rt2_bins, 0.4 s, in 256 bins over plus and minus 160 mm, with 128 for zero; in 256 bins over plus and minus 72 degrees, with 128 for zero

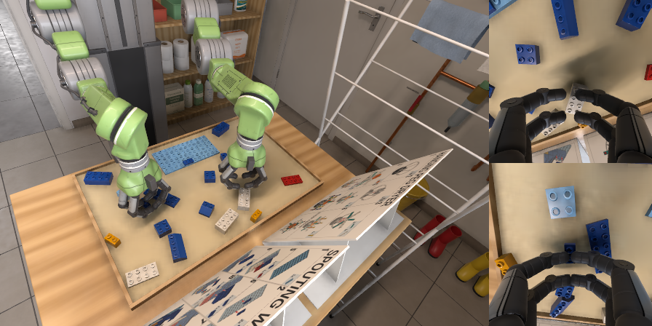R 542 -194 872, 10 3 -99, -26 97 0, 1, tips 18 -8 131, 18 9 131, -18 6 130, -18 -6 130. L 621 36 903, 2 -1 -100, 46 89 0, 11, tips 18 13 131, 18 -14 130, -18 -13 131, -18 13 130. Base. Camera 933 -294 1448, -48 51 -71, 61 78 15

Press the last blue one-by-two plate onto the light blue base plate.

0 75 182 134 128 128 176 255 128 128 128 128 127 127 128 127 127 128 129 127 141 132 129 128 130 109 233 128 128 128 128 128 128 128 128 128 128 128 128 128 128 128
